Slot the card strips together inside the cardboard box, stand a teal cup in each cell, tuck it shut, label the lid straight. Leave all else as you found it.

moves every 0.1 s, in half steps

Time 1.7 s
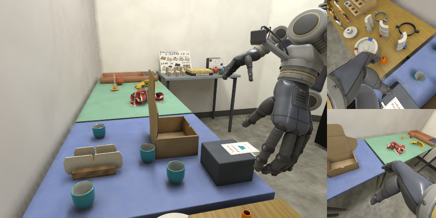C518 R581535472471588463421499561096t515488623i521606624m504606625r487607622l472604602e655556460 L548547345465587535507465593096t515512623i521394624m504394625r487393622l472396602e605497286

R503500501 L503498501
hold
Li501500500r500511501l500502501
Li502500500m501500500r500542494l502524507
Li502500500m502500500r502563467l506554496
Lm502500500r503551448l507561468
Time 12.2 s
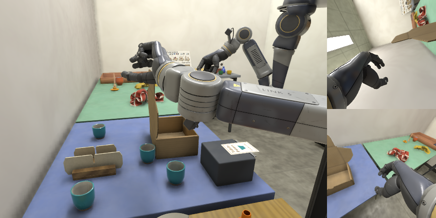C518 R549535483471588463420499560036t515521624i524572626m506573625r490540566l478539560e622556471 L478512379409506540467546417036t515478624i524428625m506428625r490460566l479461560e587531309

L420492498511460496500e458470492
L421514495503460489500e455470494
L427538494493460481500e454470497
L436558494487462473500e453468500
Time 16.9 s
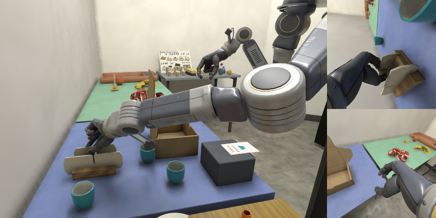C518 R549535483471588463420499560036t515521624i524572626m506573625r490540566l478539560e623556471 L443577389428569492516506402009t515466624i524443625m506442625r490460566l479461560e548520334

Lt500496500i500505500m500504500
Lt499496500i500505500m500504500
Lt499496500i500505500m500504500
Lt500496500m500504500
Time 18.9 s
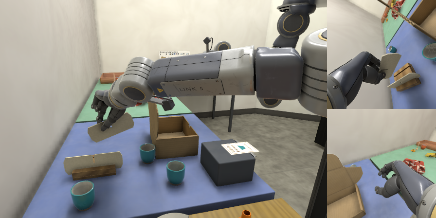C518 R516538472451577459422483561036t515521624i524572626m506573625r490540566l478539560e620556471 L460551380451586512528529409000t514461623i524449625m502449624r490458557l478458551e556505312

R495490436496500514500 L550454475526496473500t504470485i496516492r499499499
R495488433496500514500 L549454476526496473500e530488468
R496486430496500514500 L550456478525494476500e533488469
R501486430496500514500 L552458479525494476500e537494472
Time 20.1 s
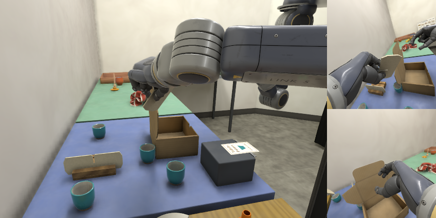C518 R517528424431556454430465562036t515521624i524572626m506573625r490540566l478539560e623556468 L497527371496579561561550439000t514461623i525450625m502449624r490457556l478458551e583504294

R513482432496500514500 L550480506519496482500
R515482431496500514500 L537486508515498486500e528502493
R516482433496500514500 L526490508510498489500e516498495
R514484434496498514500 L515494505
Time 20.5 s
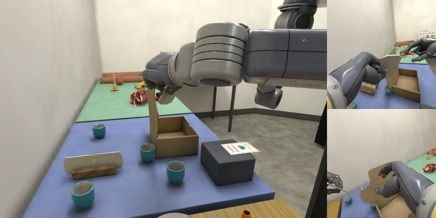C518 R519524409426547453434459563036t515521624i524572626m506573625r490540566l478539560e617556467 L505524373502573568568550445000t514461623i525450625m502449624r490457556l478458551e590505293

R514484436496498514500 L508498502502500499500
R514484441496500514500
R513484444495500512500 Lt504470485i494517492m503513493
R512484449497500511500 L501498502500500500500
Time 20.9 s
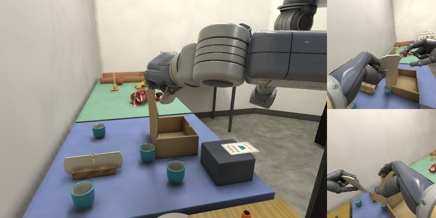C518 R522520395422539451438455564036t515521624i524572626m506573625r490540566l478539560e609554464 L505524373502573569568550446000t514461623i524450625m503448624r490457556l478458551e591506293

R512486453500500507500e459486482
R512488461500500504500e462486483 Li495518491m501512493
R510490469
R507494480498498501500
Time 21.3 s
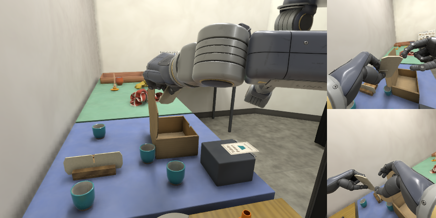C518 R523517387420536451439453564036t515521624i524572626m506573625r490540566l478539560e602552460 L505524373502573569568550446000t514461623i524450625m506447624r490457556l478458551e591506293

Lm499512494
hold
hold
Lm502514492
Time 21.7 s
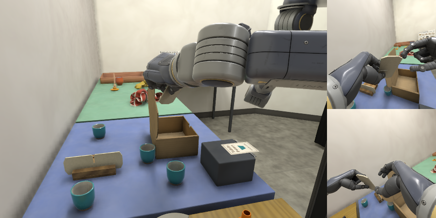C518 R523517386421536451439453564036t515521624i524572626m506573625r490540566l478539560e601551459 L505524373502573569568550446000t513461623i524450625m503447625r490457556l478458551e591506293

Rt500501500i500498500
R499500498500502500500t500505500i500494500m500495500
R497502495t500505500i500494500
R493504492499504503500t500505500i500494500m500495500
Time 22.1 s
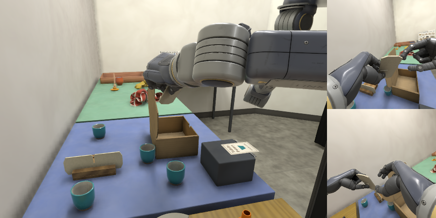C518 R522518386420536452440453565027t515526624i524567626m506568625r490540566l478539560e600551459 L505524373502573569568550446000t513461623i524450625m503448625r490457556l478458551e591506293

R486508488500506504500t500504500i500493500m500495500
R480510482499508505500t500504500i500493500m500495500
R476512479499510505500t500504500i500493500m500495500 Li495518490m502515491
R478514478499510505500t500504500i500493499m500495500
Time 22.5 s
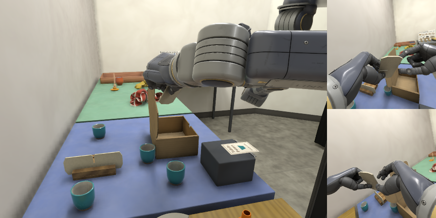C518 R517521381416532457446451569015t515530624i524558626m506563625r490540566l478539560e596549455 L505524373502573569568550446000t513461623i523450625m505448625r490457556l478458551e591506293

R480512482500510504500t500504500i499493499m500495500 Lm501514492
R486508488499508503500t500505500i499494500m500495500 Li497517491m499512494
R490504492499504503500t500505500i500496500m500495500 Lm498510494
R497502495t500505500i500497500m500495500
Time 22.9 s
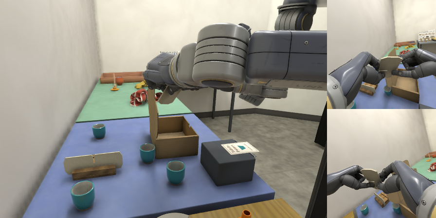C518 R514523379413530461451450572003t515536625i524552626m506556625r490540566l478539560e592546450 L505524372502573569568550446000t512460623i521450625m504447625r490457556l478458551e591506293

Rt500505500i500499500m500495500 Lm501514492
R503498501500500500500t499500500m500495500
Rt500508497i498494498m500497498r500500499l500500499
Rt502520492i497487495m500493495r500500497l501500497 Lt506472487i498516492m502515492
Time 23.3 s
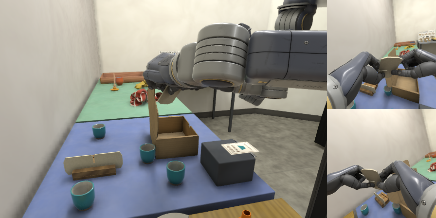C518 R514522378413530461451450572000t515538624i524552626m506552625r490540566l478539559e592546450 L505524373502573569568550446000t512461623i521450625m503447624r490457556l478458551e591506293

Rt504532485i495483492m499488492 Lt503486495i499508497m502508496
Rt504531484i495482491m499487492r500500497l501501497 L502500503t500500499i500499500m500499500
Rt504532484m499486492r500500497l501500497 Lt500501500i500498500m499498500
Ri493485493l500500498 L503498501t500502500i500497500m499497500
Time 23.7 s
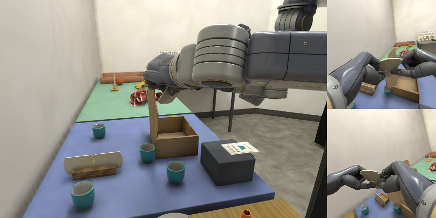C518 R514522378413530461451450572000t514539624i523550625m503552624r490540562l479540555e592546450 L505524373502572569568550446002t512464624i521448625m503445625r490457556l478458551e591506293

R504500502t506532484i495483492r500500497l500500498 L500494496t500502500i500496500m499496500
R506502506l500500498 L497490490t501508500i500489500m500491500r500501502l500501502
R506504510r500501497l500501498 L490486483t502515500i500485500m501484500r500503504l501502503
R508504514 L485482474t502513501i501484501m502487501r500502507l501503504
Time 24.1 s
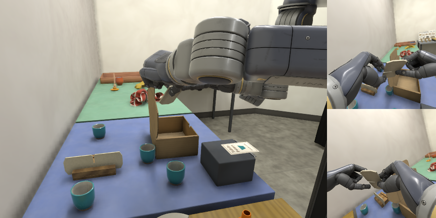C518 R514523379413530461451450571000t514539624i524550625m503552624r490541558l479540553e593546451 L503522369502573569568550446025t513474624i521436625m503433625r490459559l478460554e590505293

R509504520503502498500 L480482470498500504500t502508501i502489501m503492501l501501504
R510506529508502493500i494482491r500501498l500501498 L480490474495502508500r500500504l500500503e486488499
R509504539512502488500 L482500481491502512500l500500503
R508500546519504484500 L480508486489502516500r500500502
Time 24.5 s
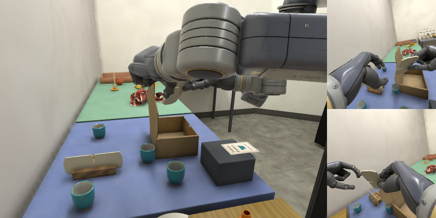C518 R516525386415538465449448569000t514539624i524550625m503552624r490542556l478541551e596549454 L498521364498576565564552443036t514479625i523428626m506428626r490460564l478461558e588503292

R506496550523506480500r499501499 L481512488486502520500r500500502
R504498554526506478500 L481518491484502524500l501500501
R503498556528506477500 L479520492483502526500
R503500556529504474500 L481522495483502526500
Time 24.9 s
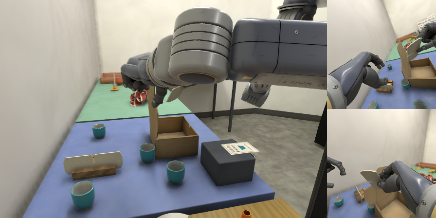C518 R517525398422559478442445560000t514539624i524550625m503552624r490542556l478541551e597550457 L492526361485581556553555435036t514479625i523428626m506428626r490459566l479461559e586506294

R502502555528504472500 L482526497480502526500
R502502555526502473500 L482528497480502526500e494508506
R503504552526500473500 L480530498480502526500m500499500
R503506552526498473500 L481530499479502524500
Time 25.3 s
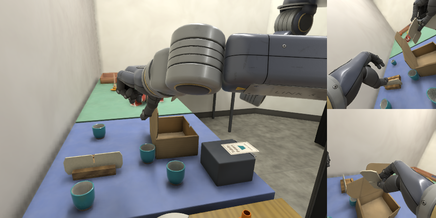C518 R517527410436577492431448549000t514539624i524550625m503552624r490542556l478541551e596549458 L487533360470584544541553426036t514479625i523428626m506428626r490459566l479461559e585508295

R503506549526498473500 L480530502479502524500
R503506549525496471500i494481491m501487493r500501500 L480532502479500524500
R504508546524494470500 L480534502477500525500
R504508546522494471500e476490510 L481534504476500523500e492508507
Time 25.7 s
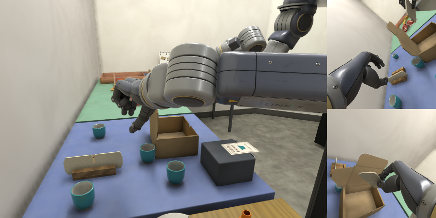C518 R518530421455589505418456538000t514539624i524549625m509552625r490543556l478541551e593548460 L482540359455584530532547418037t514479625i523428626m506427626r490459566l479461559e584512297

R503510545522492471500t507532484m496488494 L481534507475502521500e490504506
R503510545519490470500 L482534508475502521500e488506507
R505510544519488470500 L483534510476500519500
R505510541519488470500m499486492 L482536513476500519500
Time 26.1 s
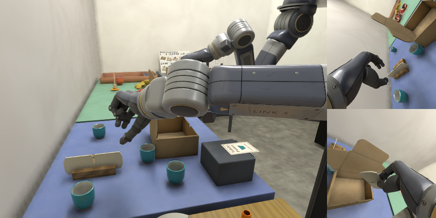C518 R519532431475595517408471525000t514539624i523549625m505553625r490543556l478541551e589546462 L477548360443580516525535410037t514479625i523428626m506427626r490459566l479461559e582513298

R504510539517486469500 L482536517473502518500
R503510537515484470500 L484538521472502516500
R504510535515484470500 L483536526474502515500
R504510535512482470500 L485538534475502512500e462482511
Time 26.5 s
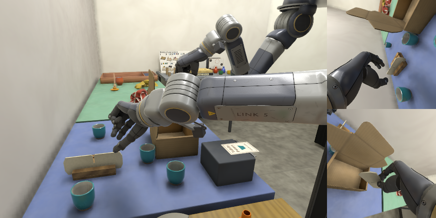C518 R521535439495596526401491511000t514539624i524549625m509552625r490543556l478541551e585543464 L472557365433575501520519404037t514479625i523428626m506427626r490459566l479461559e577514301

R503510533511480471500 L488538542477502511500e453474511
R503508533509480472500 L490540550480502509500e447472517
R505506527508480474500 L493540562485502506500e443478526
R503504521504482479500 L497538574491502505500
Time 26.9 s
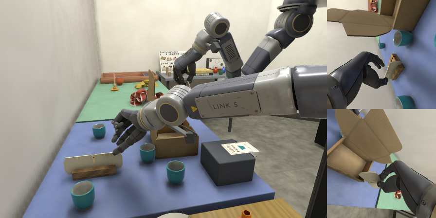C518 R521537445510594533401512496000t514539624i524549625m509552625r490543556l478541551e581540467 L469566376429570493517507402037t514479625i523428626m506427626r490459566l479461559e566508304

R505504516503486485500t508532484e499500487 L500528563495502503500
R504502511501492490500e508506465 L502512531
R505502504501496495500e507506468
hold
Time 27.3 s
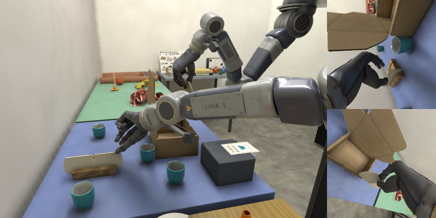C518 R522537447515593534402519490000t515539624i524549625m509552625r490543556l478541551e582541462 L469569382428569492517506402037t514479625i523428626m506427626r490459566l479461559e563513309

hold
R500498504500500500500
hold
Rt508532483i495482491m496486491
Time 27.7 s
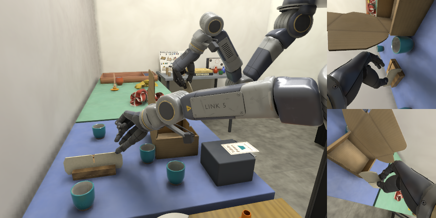C518 R522537447515593535402519490000t515539624i524549625m509552625r490543556l478541551e582541462 L469569382428569492517506402037t514479625i523428626m506427626r490459566l479461559e563513309

hold
Lt501494500i500505500m500505500
R503500501 L501502502i500506500m500506500
L501508502t500494500i500507500m500506500
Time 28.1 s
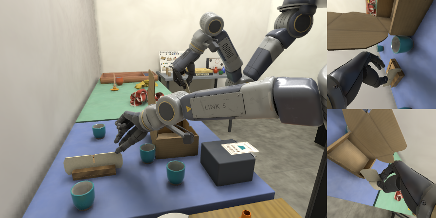C518 R522537447515593535402519490000t516540624i523551626m506552624r490543556l478541551e582541462 L469569382428569492517506402027t515474625i523433626m506432626r490459566l479461559e563513309

Rt507531484i495480490m499487493 L498516501t500495500i500507500m500506500
L496522500t500495500i500506500m500506500
L494524501t500495500i500507500m500506500e483488510
Rm504491495 L494522501t500495500i500507500m500506500
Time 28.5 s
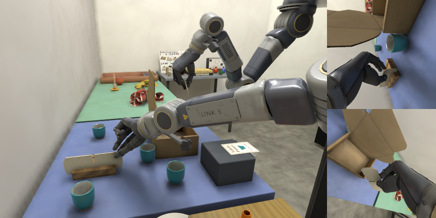C518 R522537447515593535402519490000t517539624i524551626m502550624r490543556l478541551e582541462 L467574382428569492517506402013t515468625i523441626m506439626r490459566l479461559e561512311

L496516500t500495500i500507500m500506500
L500510500t500495499i500507499m500506499
Rt504531484m499488493 L503504501t500494499i500506499m500506499
Lt500495500m500506500
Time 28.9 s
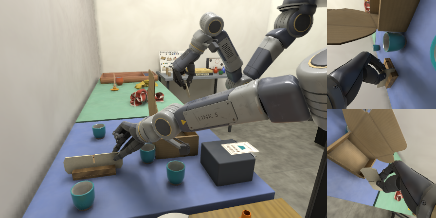C518 R522538447515593535402519490000t518539624i525551626m507551624r490543556l478541551e582541462 L466577382428569492517506402001t515463624i524447626m506447625r490459566l479461559e558510312

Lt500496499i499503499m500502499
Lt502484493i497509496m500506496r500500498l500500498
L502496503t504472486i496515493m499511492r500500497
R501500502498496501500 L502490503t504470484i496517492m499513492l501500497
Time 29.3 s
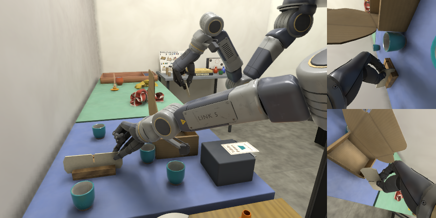C518 R522538447515593535402519490000t517539624i525551626m507551624r490543556l478541551e582541462 L466576382428569492517506402000t515460623i523448625m506448624r490459564l479461557e558510312

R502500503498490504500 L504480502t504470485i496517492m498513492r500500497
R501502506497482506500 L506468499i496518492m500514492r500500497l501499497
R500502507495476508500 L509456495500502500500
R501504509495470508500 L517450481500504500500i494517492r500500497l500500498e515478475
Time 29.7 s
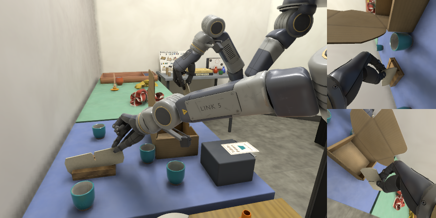C518 R521538448505594533404514475000t517539624i525551626m507551624r490543556l478541551e585543464 L467569381428569493516506401000t515460623i523449626m506449624r490460561l479460554e560508310

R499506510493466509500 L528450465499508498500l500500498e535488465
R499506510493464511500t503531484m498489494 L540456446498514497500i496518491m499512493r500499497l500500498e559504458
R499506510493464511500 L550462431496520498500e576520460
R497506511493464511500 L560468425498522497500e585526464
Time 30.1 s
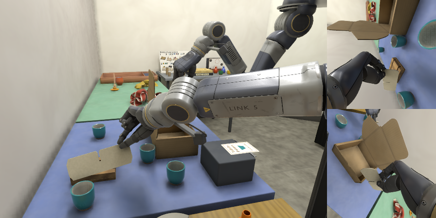C518 R519540450490595528414506449000t516539624i525551626m505552625r490543556l478541551e591547468 L476560368429571500504504400000t514459623i523449626m504449624r490459558l479460552e572508301

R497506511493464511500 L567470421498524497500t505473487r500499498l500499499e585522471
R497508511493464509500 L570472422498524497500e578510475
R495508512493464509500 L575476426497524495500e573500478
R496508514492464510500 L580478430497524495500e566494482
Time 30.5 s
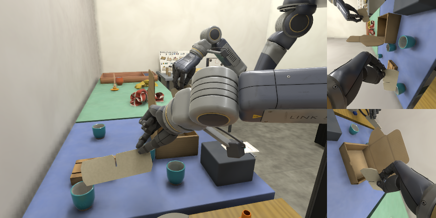C518 R518542451476595519431497428000t516540624i525551626m505552625r490543556l478541551e595549471 L492555351432572511487503401000t514459623i523449626m503449624r490458556l478459551e590511295

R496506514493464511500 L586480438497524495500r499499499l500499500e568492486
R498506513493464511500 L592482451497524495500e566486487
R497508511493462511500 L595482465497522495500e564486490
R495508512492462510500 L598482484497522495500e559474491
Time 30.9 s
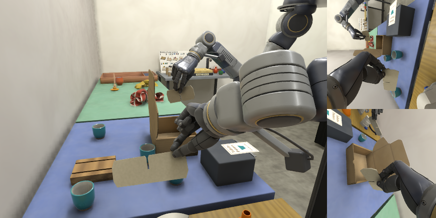C518 R516543453465594505455488412000t516540624i525551626m505552625r490543556l478541551e598550474 L512550342437574521470502405000t514459623i523449626m503449624r489457556l478458551e606508292

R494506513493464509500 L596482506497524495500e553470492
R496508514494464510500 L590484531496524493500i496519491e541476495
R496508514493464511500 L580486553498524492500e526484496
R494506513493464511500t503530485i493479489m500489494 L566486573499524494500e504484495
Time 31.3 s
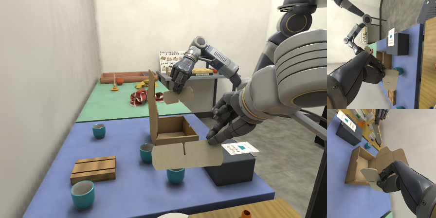C518 R514545455459590489481480404000t516539624i525551626m505552625r490543556l478541551e597549476 L530547350444577531453501412000t514459623i523449626m503449624r489457556l478458551e616503291

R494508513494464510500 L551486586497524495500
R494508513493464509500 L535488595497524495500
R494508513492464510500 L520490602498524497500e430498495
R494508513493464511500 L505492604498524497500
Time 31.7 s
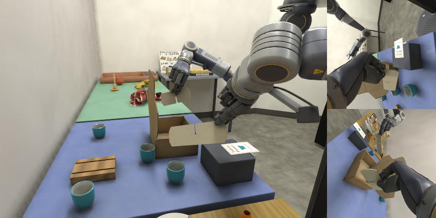C518 R513547457457586473510475404000t515539624i524550626m505552625r490543556l478541551e592546480 L537545372453579538438501422000t514459623i523449626m503449624r489457556l478458551e607502290

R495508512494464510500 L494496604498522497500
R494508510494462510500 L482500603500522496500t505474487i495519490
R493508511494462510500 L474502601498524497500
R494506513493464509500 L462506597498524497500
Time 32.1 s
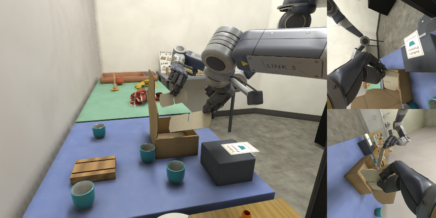C518 R511548459461581457538472412000t515539624i524550626m505552625r490543556l478541551e585540484 L532545394463582544425502434000t513456622i525452625m504451623r489457556l478458551e580503295

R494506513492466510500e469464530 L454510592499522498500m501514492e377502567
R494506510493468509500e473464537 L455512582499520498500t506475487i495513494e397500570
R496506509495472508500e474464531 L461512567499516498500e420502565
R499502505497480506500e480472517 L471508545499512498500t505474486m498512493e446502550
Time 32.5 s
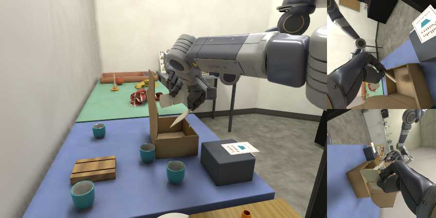C518 R509550461467577445559471424000t515539624i524550626m505552625r490543556l478541551e579533491 L523548411472583548417503445000t514456622i521448626m507452623r489457556l478458551e557504310

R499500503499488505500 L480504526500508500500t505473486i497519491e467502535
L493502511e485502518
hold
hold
